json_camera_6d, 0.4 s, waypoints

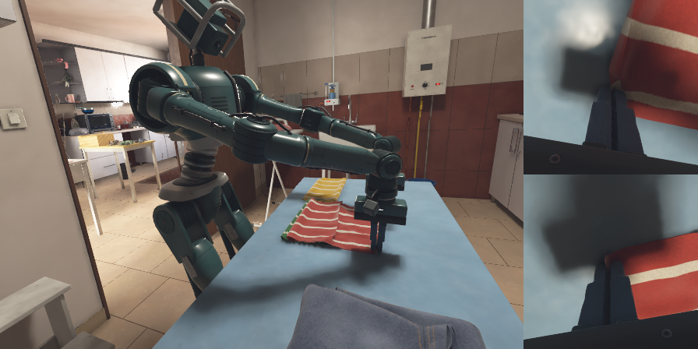R 287 177 648, 5 96 27, -92 -6 39, 3. L 402 113 863, 6 96 27, -91 -6 40, 2. Base. Camera 1172, -8 -96 -25
{"right": {"position": [0.287, 0.177, 0.648], "rotation": [-0.393, 0.267, -0.880, -0.918, -0.065, 0.391], "gripper": 0.003}, "left": {"position": [0.402, 0.113, 0.863], "rotation": [-0.403, 0.271, -0.874, -0.913, -0.059, 0.403], "gripper": 0.002}, "base": [0.000, 0.000, 0.000]}

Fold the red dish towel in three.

{"right": {"position": [0.285, 0.175, 0.647], "rotation": [-0.402, 0.267, -0.876, -0.914, -0.063, 0.400], "gripper": 0.000}, "left": {"position": [0.401, 0.110, 0.864], "rotation": [-0.403, 0.278, -0.872, -0.913, -0.056, 0.404], "gripper": 0.004}, "base": [0.000, 0.000, 0.000]}
